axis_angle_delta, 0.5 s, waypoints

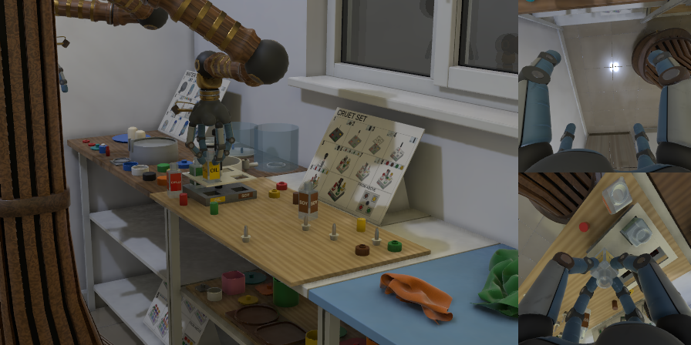R 454 -6 150, 0 0 -100, 100 1 0, 36, tips 0 -28 178, 28 0 178, 0 28 177, -28 0 178. L 111 655 309, 0 0 -100, 66 -75 0, 195, tips 0 110 179, 110 0 179, 0 -110 179, -110 0 179. Base. Camera -548 -2062 698, 48 84 -25, 87 -49 0

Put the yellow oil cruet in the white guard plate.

right position: 0.0 0.1 -1.2; rotation: -0.46 0.12 0.88 0.4; gripper: 2.2; thumb: 0.0 1.3 -0.7; index: -2.2 0.0 -1.2; middle: 0.0 -1.8 -0.9; ring: 2.2 0.0 -1.2
left position: 0.0 0.0 0.0; rotation: -0.03 -0.04 -1.00 0.7
base: 0.0 0.0 -0.1
